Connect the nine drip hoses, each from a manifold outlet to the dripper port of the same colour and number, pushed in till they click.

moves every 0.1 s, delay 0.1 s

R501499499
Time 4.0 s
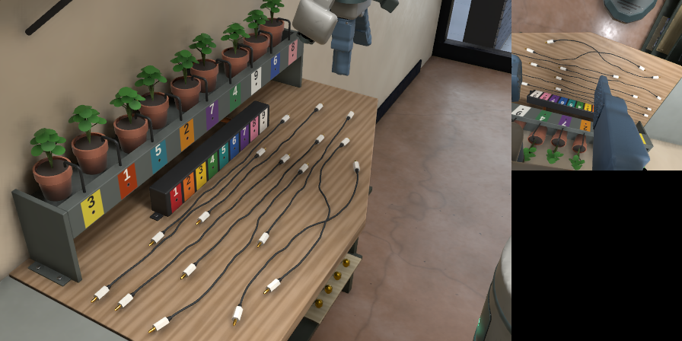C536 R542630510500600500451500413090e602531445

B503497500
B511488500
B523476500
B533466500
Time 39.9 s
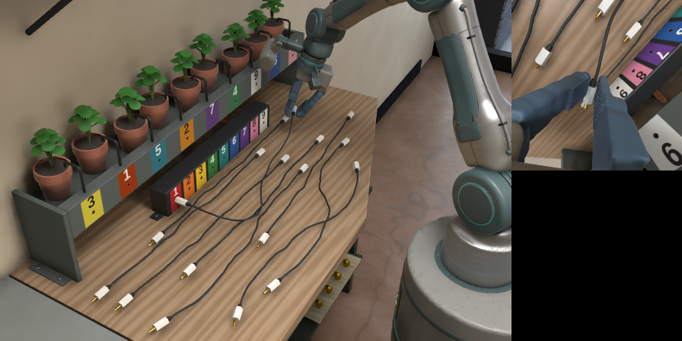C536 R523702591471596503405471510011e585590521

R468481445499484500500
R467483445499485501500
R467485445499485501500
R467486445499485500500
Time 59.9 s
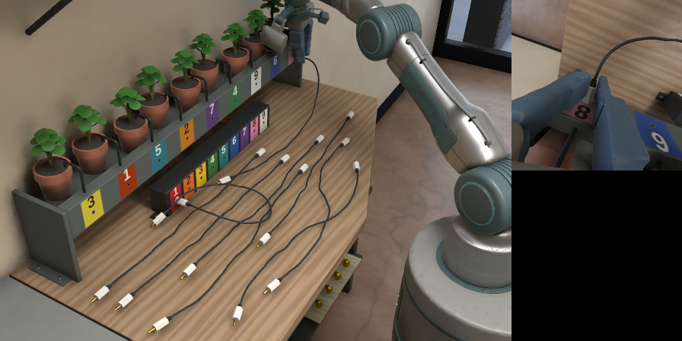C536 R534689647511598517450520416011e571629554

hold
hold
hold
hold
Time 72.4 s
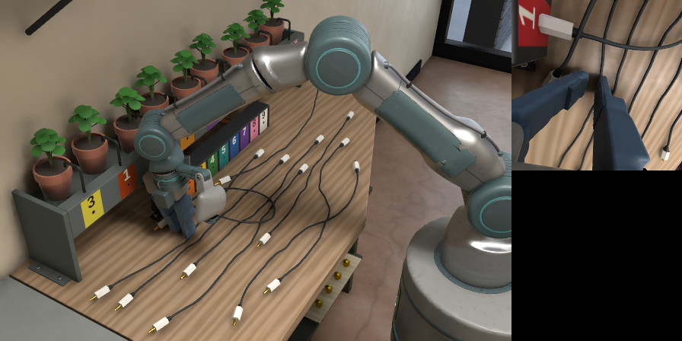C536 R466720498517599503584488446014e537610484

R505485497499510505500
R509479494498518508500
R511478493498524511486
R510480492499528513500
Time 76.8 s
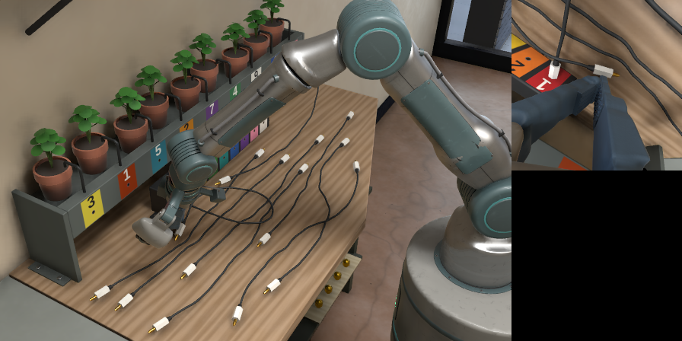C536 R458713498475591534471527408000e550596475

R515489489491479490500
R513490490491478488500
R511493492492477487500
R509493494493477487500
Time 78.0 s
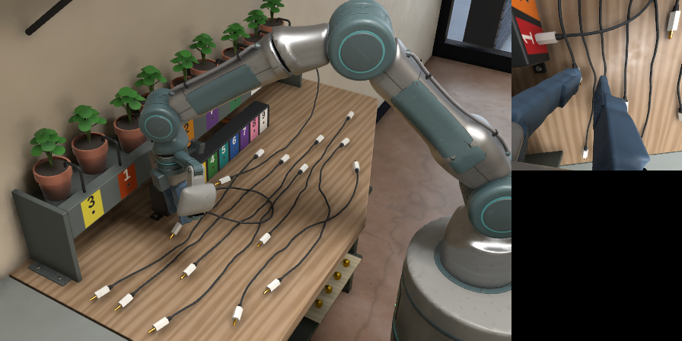C536 R465706493512599506564497423024e543602481

R495503509505475487500
R496506510505478489500
R498508509504483492500
R500508507503488495500
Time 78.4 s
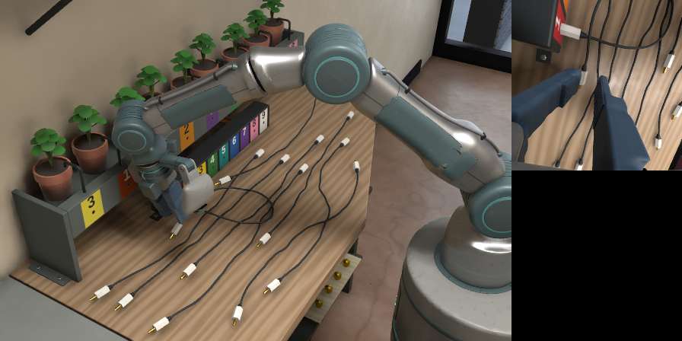C536 R463708497526595518585487448024e535612479

R502505504502494498500
hold
hold
hold
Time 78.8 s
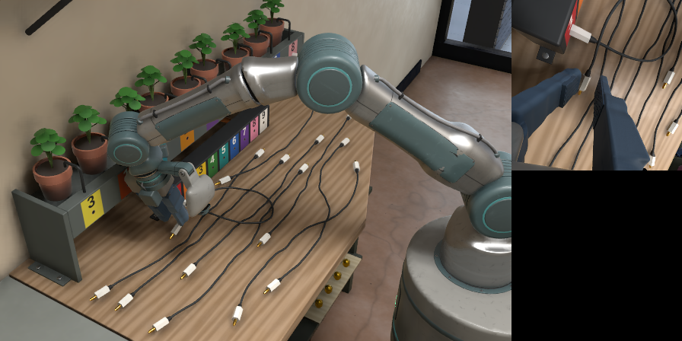C536 R463711498528593523589484458024e533615478

hold
R502502498502503502496
R503505497503506505500
R503506496504508506500
R504506497503508506500
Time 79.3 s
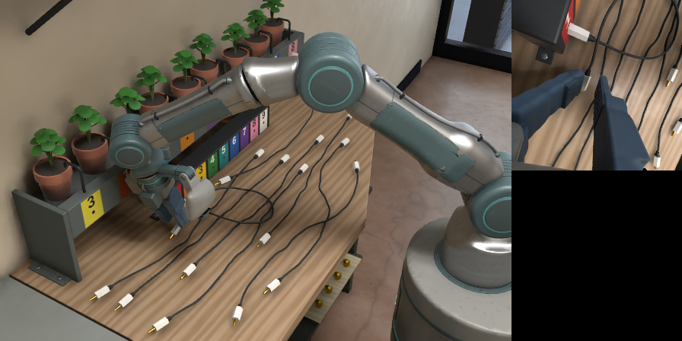C536 R463712498526593524588487454020e533614478

R504509499502505504500
R505511502
R504510503
R504508503
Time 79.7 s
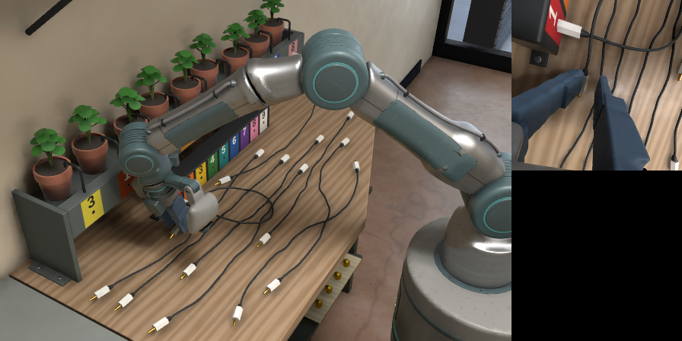C536 R464715497523594526585494447020e534612477

R503506502
R503506501
R503505500500500499480
hold
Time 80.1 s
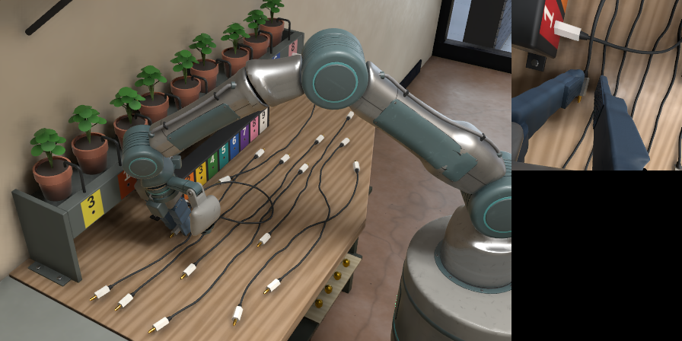C536 R465718499522594526585495447020e534613478

hold
hold
hold
hold
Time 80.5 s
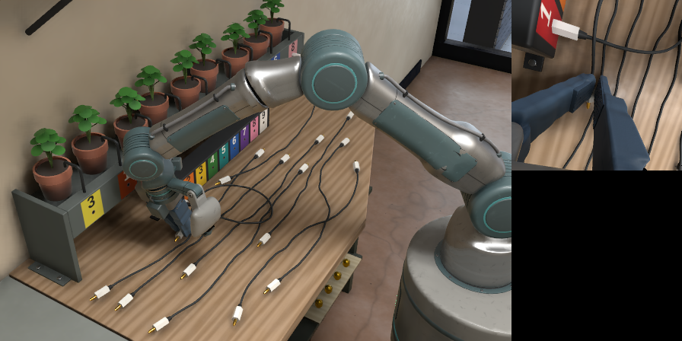C536 R465718498523594526584494447004e534613478

hold
hold
hold
hold
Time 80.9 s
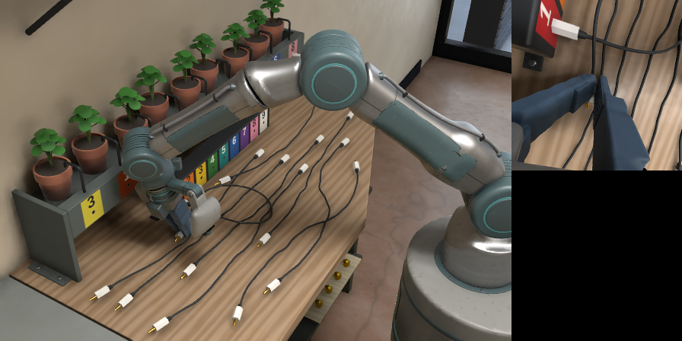C536 R465718498523594526585494447003e534613478

R501501500500500500513
hold
R501500500
hold
hold
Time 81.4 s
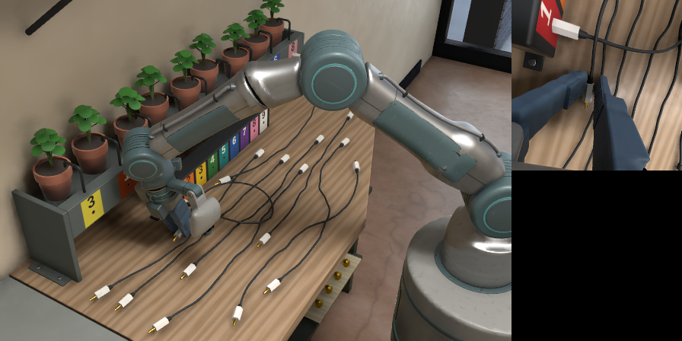C536 R465719498523594526584494447019e534613478

hold
R502499500496500500500
R502500499489500500500
R502500500483501500500
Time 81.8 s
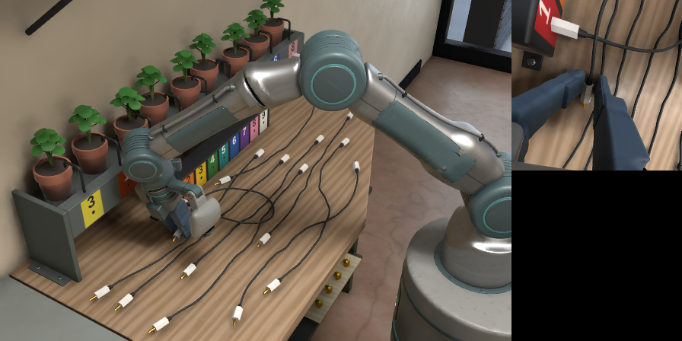C536 R465719498523594524585493447019e534613478

R502500500481501500500
R502500500484501500500
hold
hold
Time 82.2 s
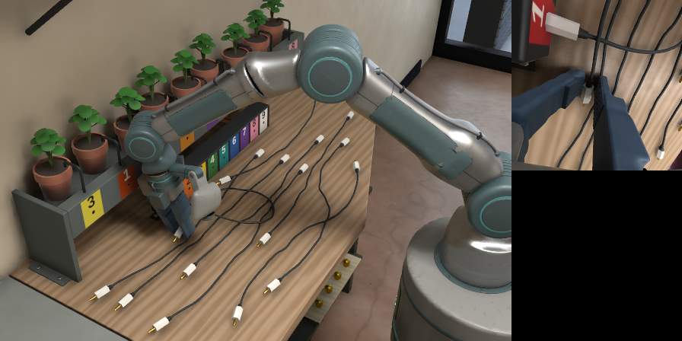C536 R465720498524597502584481449019e534614485

R501499499500500500500
hold
hold
hold
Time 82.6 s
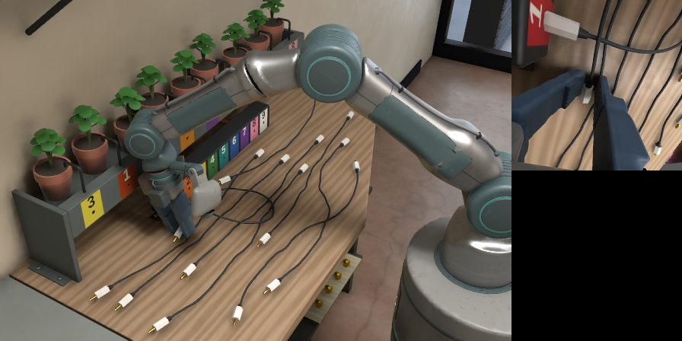C536 R465720498524597500584479450019e534614486

R499498502505498499500
R498498502509497498481
R498499501507497498500
hold
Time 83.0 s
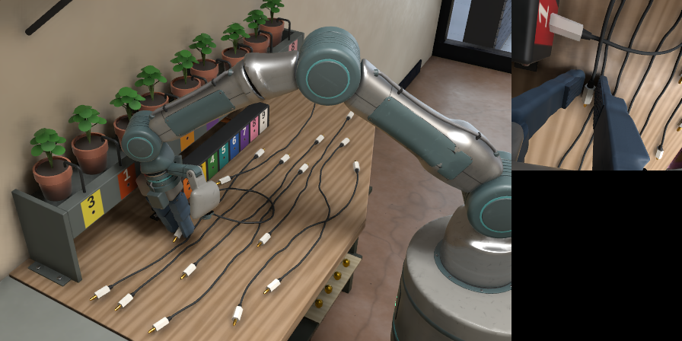C536 R465720498525597506585481450019e533615484

hold
hold
hold
R504490496500504500500
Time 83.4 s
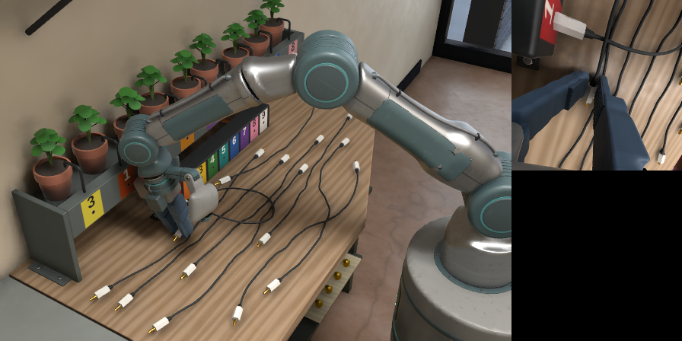C536 R464720498526596509585481451013e532616483

R508481491499509500500
R516470482497517501500
R525467475495524502500
R528464471494529502500
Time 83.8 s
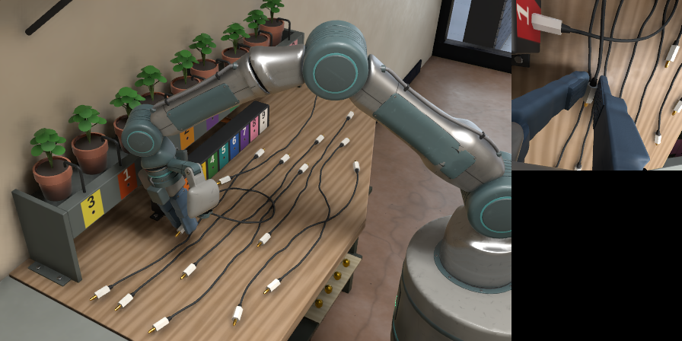C536 R468712493526597502576481438013e536611483

R526466471494531502500
R519469475494532503500
R512472479495532504500
R503475485495531504500
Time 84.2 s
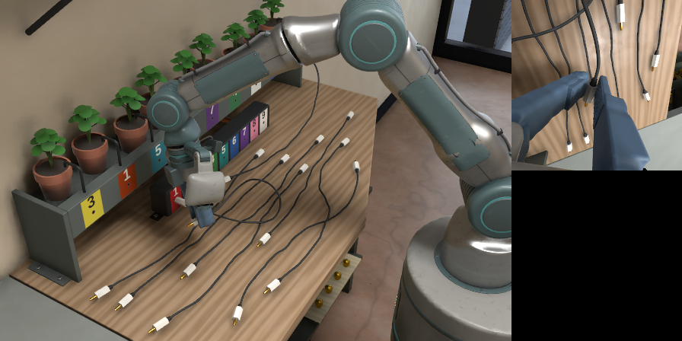C536 R477699483519597485545478413013e549597482

R495477490496531504500
R485481497497531505500
R477483502497531506500
R467487508498531506500
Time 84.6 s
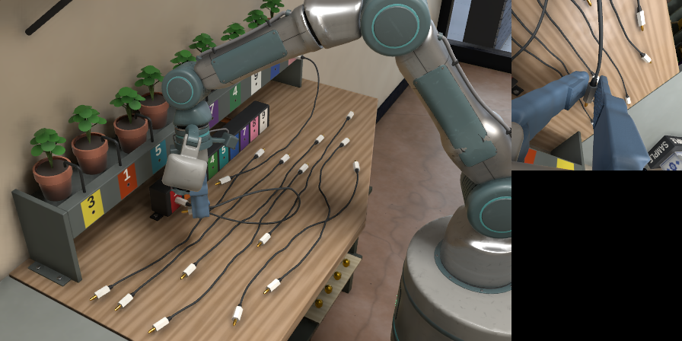C536 R474691479504597475505475403013e557591482

R459490514499531506500
R453495519500531506500
R452499522500528506500
R460502520500522506500
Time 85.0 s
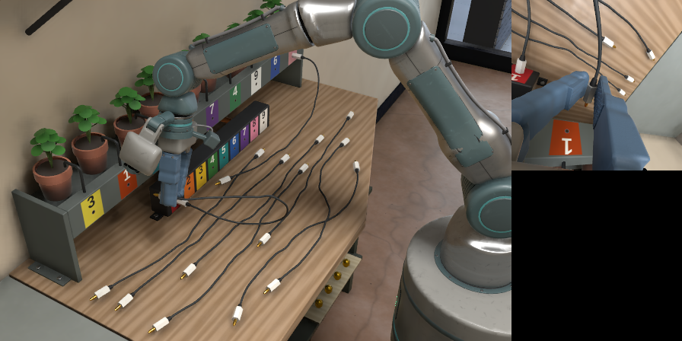C536 R457688485486596476466472410013e555593484

R471504516501514504500
R486502509501507503500
R495500503
hold
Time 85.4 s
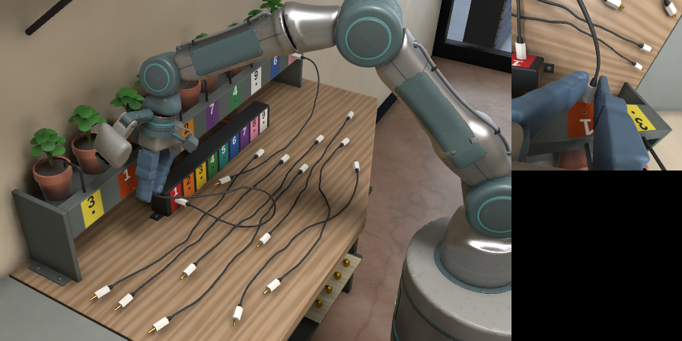C536 R446690490478595479452471417013e549598486

hold
hold
hold
hold
R500498502499499498500
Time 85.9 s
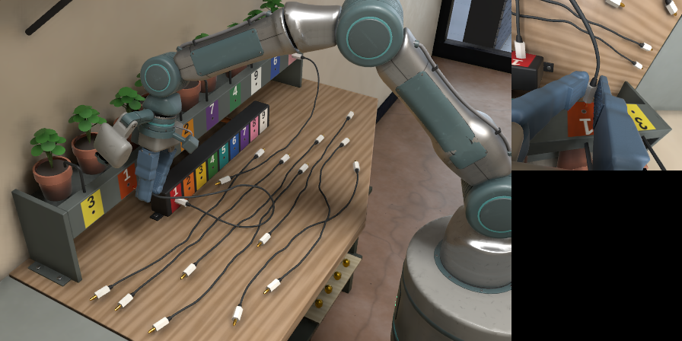C536 R446690490477595479452471417013e549598486

R498497503497497496500
R496497504
R495498504
R495498504500500500500
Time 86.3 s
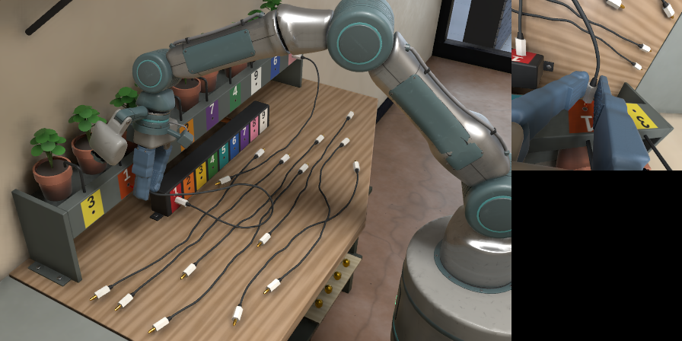C536 R445690491482595476453470417013e546601488

R495498504
R497499503
hold
hold
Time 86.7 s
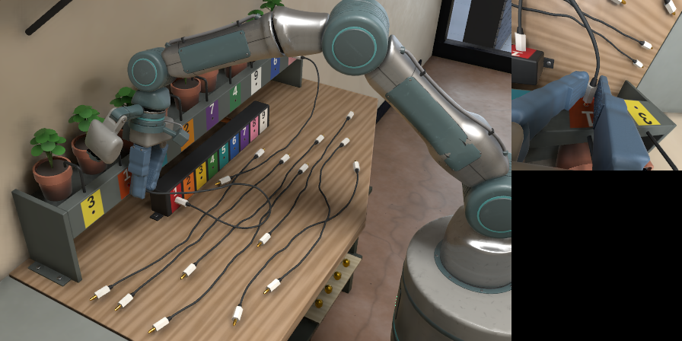C536 R443689492482596476453471417013e544603489

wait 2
R495498504
R491498507501501501500
R487499509501501502500
R487499509501501503500
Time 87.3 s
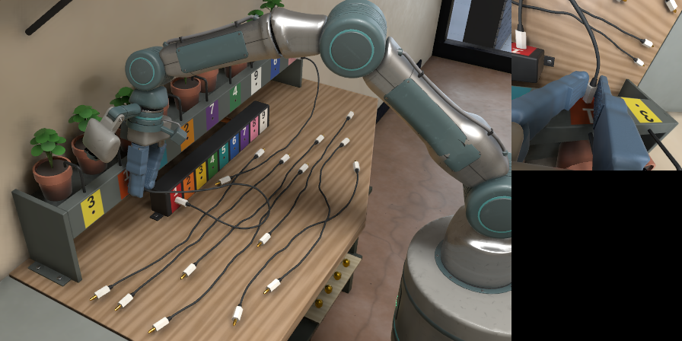C536 R442689493483596477452471417013e543604489

R488499509501500503500
R488499508
hold
hold
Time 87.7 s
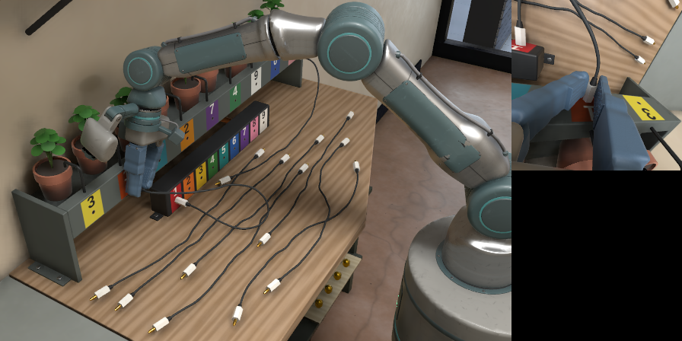C536 R441689493482596477452471417013e542606489

hold
hold
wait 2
R496499503499499500500
R501498501498498497510
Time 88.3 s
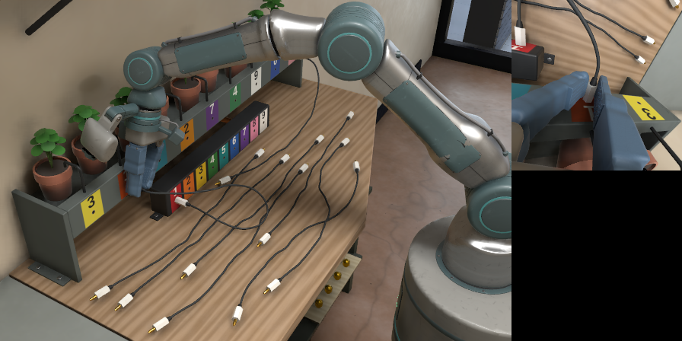C536 R441689493482596477452471417013e541606489

R502498500498498497507
hold
hold
hold
